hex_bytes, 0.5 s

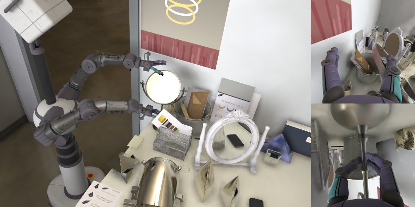R 59 969 1070, 88 46 11, -12 0 99, 5, tips 0 -8 96, 8 9 97, -8 9 97. L 62 721 1163, 98 9 -19, -19 0 -98, 83, tips 0 49 97, 8 -49 97, -8 -49 97. Camera 1048, 2 64 77, 100 -4 0

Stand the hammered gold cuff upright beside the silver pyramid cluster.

8008087DF800800800E2E80078A82980086981C80086682889F5E16BB95878D7BF27980079381D80085E81480085F814
